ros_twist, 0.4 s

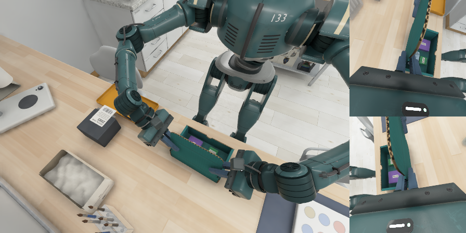R 547 -63 132, -1 71 -71, 100 -1 -3, 6. L 552 74 131, 0 -70 -71, -100 -2 2, 11. Base. Camera 730 66 646, -45 -31 -83, -50 86 -5

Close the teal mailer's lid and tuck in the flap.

right_twist: {linear: {x: 0.000, y: 0.000, z: 0.000}, angular: {x: 0.00, y: 0.00, z: 0.00}}
right_gripper: {position: 0.000}
left_twist: {linear: {x: 0.000, y: -0.008, z: 0.000}, angular: {x: -0.02, y: -0.01, z: -0.12}}
left_gripper: {position: 0.000}
cmd_vel: {linear: {x: 0.000, y: 0.000}, angular: {z: 0.000}}
